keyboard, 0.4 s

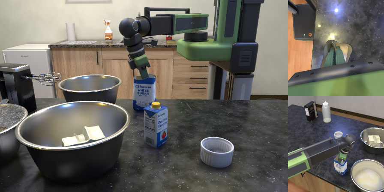R 16 296 967, 30 95 9, 28 1 -96, 6. Camera 396, 0 33 94, 100 1 0

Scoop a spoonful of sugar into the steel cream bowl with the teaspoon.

> a4 f6 s1 k1 j4 x6
